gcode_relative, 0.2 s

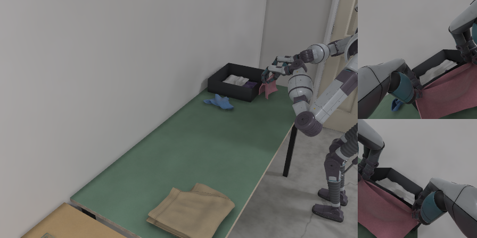R 618 -114 968, 45 0 -89, 89 1 45, 0, tips 22 41 154, 30 60 154, 4 56 152. L 612 83 970, 45 0 -89, -89 -1 -45, 0, tips 23 -46 154, 30 -66 156, 6 -63 155. Base. Camera 24 2096 1905, 47 -71 -52, -84 -54 -2

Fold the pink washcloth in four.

T1 G91 G1 X1.3 Y-0.1 Z-1.4 A0.1 B-1.8 C0.0 S0.2
T2 G91 G1 X1.3 Y-0.5 Z-1.4 A0.0 B-1.9 C-0.1 S0.0
